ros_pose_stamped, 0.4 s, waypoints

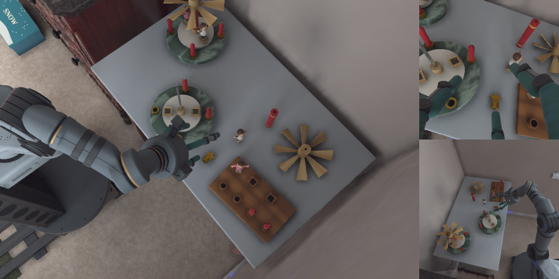R 494 -405 112, 66 6 -75, 68 -48 55, 94. Camera 323 -652 1051, 20 23 -95, 77 -63 0
pose: {position: {x: 0.4939, y: -0.4050, z: 0.1118}, orientation: {x: 0.800, y: 0.485, z: 0.318, w: 0.153}}
gripper: {position: 0.0942}

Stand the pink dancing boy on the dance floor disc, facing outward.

pose: {position: {x: 0.4968, y: -0.5224, z: 0.0970}, orientation: {x: 0.883, y: 0.267, z: 0.375, w: 0.098}}
